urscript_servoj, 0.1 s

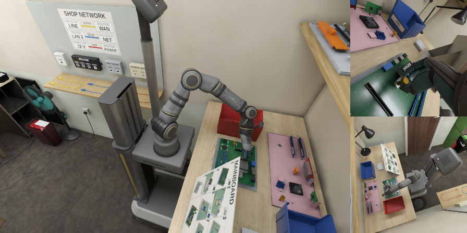R joints -62 30 -48 106 -17 59 106, 458 44 73, 0 0 -100, 17 -98 0, 18, tips 12 24 104, 21 55 105, 5 55 105. Torso joints 534. Base. Camera 313 -545 839, -25 68 -69, 95 32 -3
servoj([-1.0745, 0.5290, -0.8418, 1.8467, -0.2953, 1.0274, 1.8510])
rq_move(197)
set_thumb([0.012, 0.024, 0.104])
set_index([0.021, 0.055, 0.105])
set_middle([0.005, 0.055, 0.105])
set_torso([0.534])
set_base([0.000, 0.000, 0.0000])

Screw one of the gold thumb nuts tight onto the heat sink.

servoj([-1.1672, 0.3077, -0.8915, 2.1071, -0.5994, 0.6608, 1.6344])
rq_move(196)
set_thumb([0.012, 0.023, 0.104])
set_index([0.020, 0.055, 0.105])
set_base([0.000, 0.000, 0.0001])
